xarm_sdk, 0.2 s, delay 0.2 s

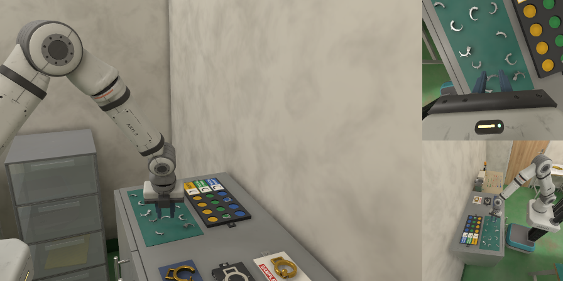R 507 310 42, 5 34 -94, 99 -12 1, 27. Base. Camera 449 -590 599, 20 92 -34, 98 -20 2
arm.set_servo_cartesian([507.0, 310.0, 41.8, 179.6, -19.9, 83.3])
arm.set_gripper_position(211)
base.move(0.0, 0.0, 0.0)

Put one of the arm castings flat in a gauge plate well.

arm.set_servo_cartesian([599.6, 311.0, 51.0, 179.7, -20.0, 77.4])
arm.set_gripper_position(195)
